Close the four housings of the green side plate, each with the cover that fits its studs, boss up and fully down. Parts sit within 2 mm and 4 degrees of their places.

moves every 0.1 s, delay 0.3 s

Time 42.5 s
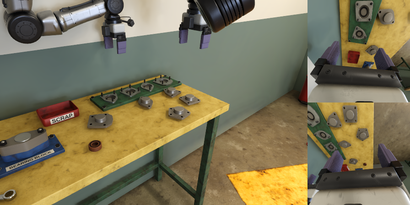C527 R539542460500600500566500425094e540499378 L458555482500600500566500425094e392522436

hold
B500498495
B500492482
B500484464
B500476448
B501471438
B503468433
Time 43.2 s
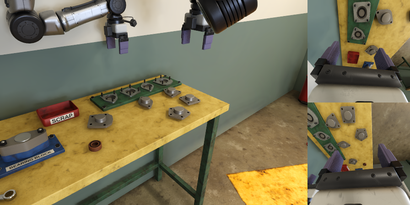C527 R545542453500600500562500422094e542499371 L466554479500600500562500422094e398522436

B505469433
B505473439
B505479451
B504486467
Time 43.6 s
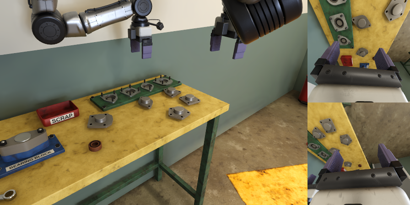C527 R568542423500600500546500411094e549499344 L495555464500600500547500412094e420522434

B502494485
hold
hold
hold
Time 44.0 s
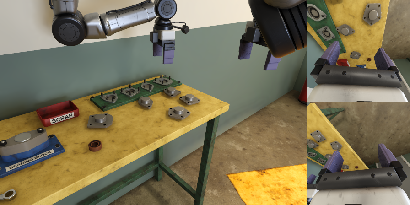C527 R579542405500600500537500407094e552499329 L511555453500600500537500407094e433522433

hold
hold
hold
R500502500 L500502500
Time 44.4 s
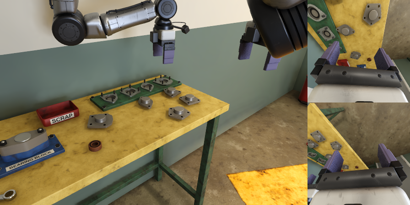C527 R578542406500600500537500407094e552499329 L510555454500600500537500407094e432522433

R500508500e500508500 L500508500e500508500
R500517500e500517500 L500516500e500517500
R500524499e500523500 L500523499e500522500
R500525500e499523499 L500526500e500522499
R500525500e499522499 L500526500e500521499
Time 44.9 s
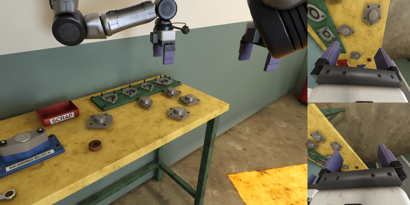C527 R579544406500600500537500407094e552502329 L510557454500600500537500407094e432526433

R500520500e500520500 L500520500e500521500
R500513500e502518501 L500512500e500519501
hold
hold
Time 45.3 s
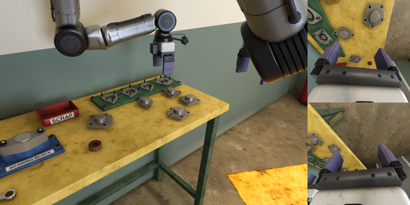C527 R578555406500600500537500407094e551512329 L510568454500600500537500407094e432535433

hold
hold
hold
E506501
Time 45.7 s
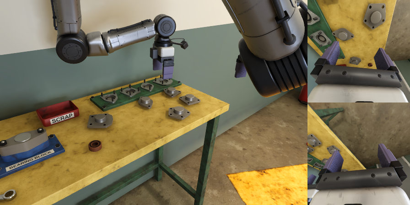C527 R579557406500600500537500407094e552514329 L510569454500600500537500407094e432537433

E527503
E559507
E594511
E621515
E636517
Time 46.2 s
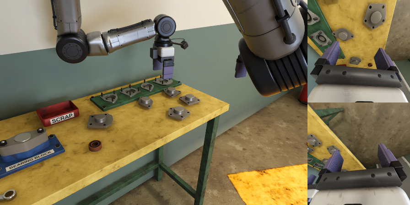C527 R578557406500600500537500407094e552514329 L510570454500600500537500407094e432537433

E635517
E619514
E589511
hold
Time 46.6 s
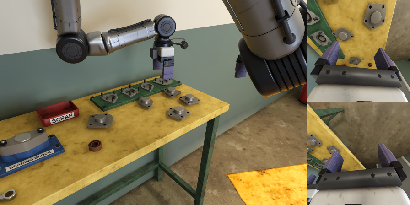C527 R578557406500600500537500407094e552514329 L510570454500600500537500407094e432537433

hold
hold
hold
hold
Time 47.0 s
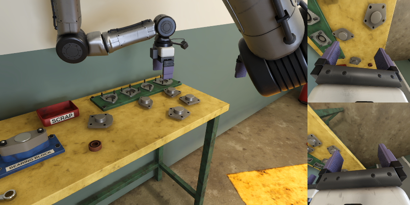C527 R578557406500600500537500407094e552514329 L510570454500600500537500407094e432537433

hold
hold
L511509507500498500464
L522518515500495500500
L532524521500493500500
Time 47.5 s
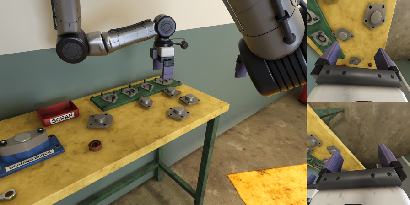C527 R578557406500600500537500407094e552514329 L510570454500600500537500407094e432537433

L535527523500492500500
L537529524500492500500
L538529525500492500500
L538529525501491499500
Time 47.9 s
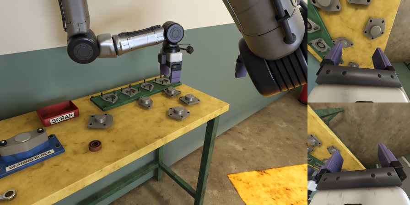C527 R578557406500600500537500407094e552514329 L522579462500600500545500411073e445538435

L537528525501491499500
L532525521500493500500
L526519517500495500500
L514511510501497499500
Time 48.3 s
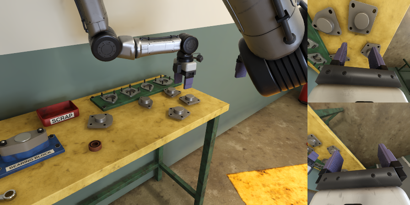C527 R578557406500600500537500407094e552514329 L537591472500600500556500417058e463536439

L505504503
hold
L500500500500500500500
L500502500
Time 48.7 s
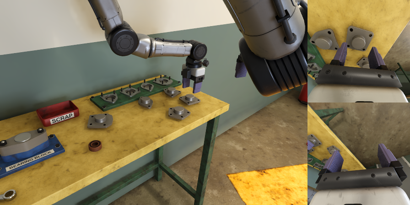C527 R578557406500600500537500407094e552514329 L544597477500600500560500420058e473533441

L499512500
L499523499
L499526499
L500521499
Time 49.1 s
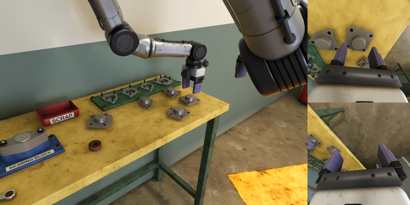C527 R578557406500600500537500407094e552514329 L544599477500600500560500420058e473532441

L500512500
hold
hold
L500500500500499500472
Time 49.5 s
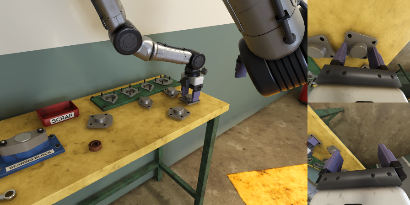C527 R578557406500600500537500407094e552514329 L544608477500600500560500420058e477531441

hold
L500500500500500500500
hold
hold
hold
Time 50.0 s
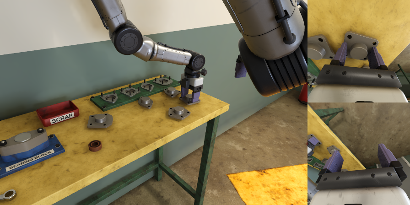C527 R578557406500600500537500407094e552514329 L544608477500600500561500421057e477531441

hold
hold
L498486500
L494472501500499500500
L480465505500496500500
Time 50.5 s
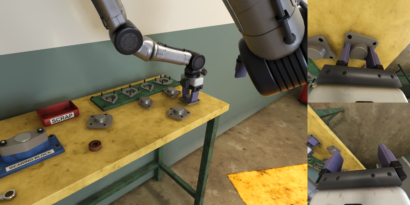C527 R578557406500600500537500407094e552514329 L544608477500600500560500420043e477531441

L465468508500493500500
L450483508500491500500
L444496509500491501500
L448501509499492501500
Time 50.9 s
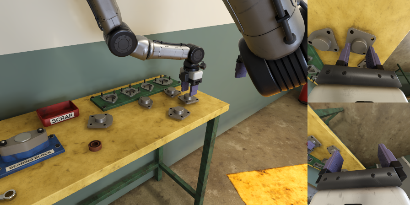C527 R579557406500600500537500407094e552514329 L539597478500600500563500423043e465535441

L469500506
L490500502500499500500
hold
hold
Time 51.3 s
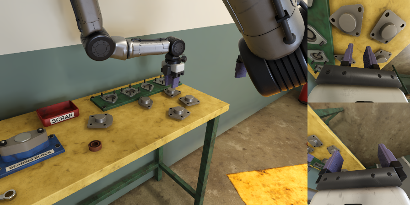C527 R578557406500600500537500407094e552514329 L517594481500600500572500431030e448537439

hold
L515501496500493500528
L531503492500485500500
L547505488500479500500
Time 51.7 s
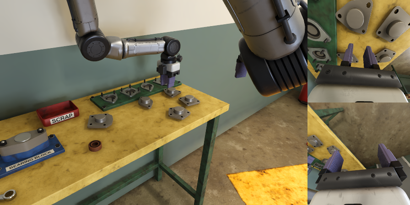C527 R578557406500600500537500407094e552514329 L517594482500600500572500431030e448537439

L551506487500476500500
L546504488500478500500
L536503490500483500500
L520502494500490500500
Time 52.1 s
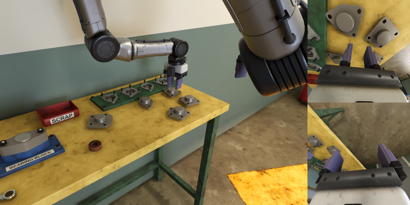C527 R578557406500600500537500407094e552514329 L531596478500600500586500449042e465536435

hold
hold
L499500501
L500502501
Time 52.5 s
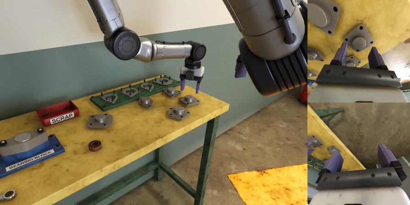C527 R579557406500600500537500407094e552514329 L544597475500600500595500468058e475534433

L500512500
L499523500
L498526499
L498521500
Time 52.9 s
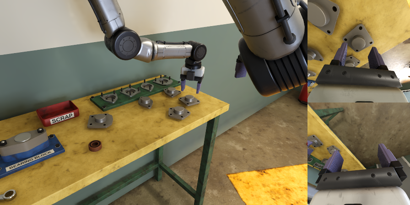C527 R578557406500600500537500407094e552514329 L543598475500600500595500468058e476534433

L499511500
hold
L501500500
L500501500500500500472
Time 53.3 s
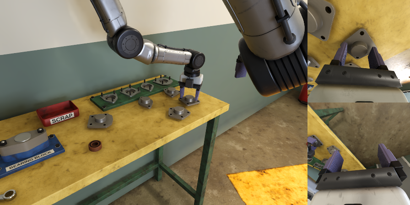C527 R578557406500600500537500407094e552514329 L543607475500600500595500468058e478533434

L500500500
hold
hold
hold
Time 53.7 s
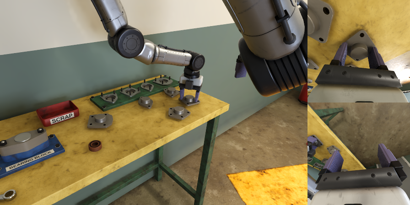C527 R578557406500600500537500407094e552514329 L543607475500600500595500468058e478533434

hold
hold
hold
L498487500
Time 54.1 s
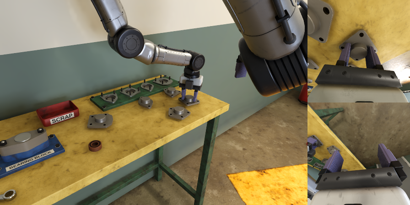C527 R578557406500600500537500407094e552514329 L543607475500600500595500468042e478533434

L494473501500499500500
L482465505501495499500
L467466509500492500500
L452478511500491500500
L447491512500491500500
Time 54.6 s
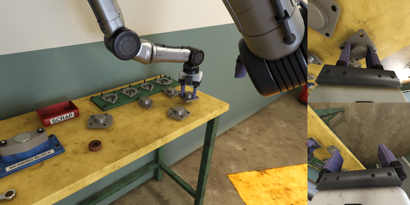C527 R579557406500600500537500407094e552514329 L540599475501600500596500471042e472536432

L445499512500491500500
L445499513500491501500
L444499513500491501500
L444499513500491500500
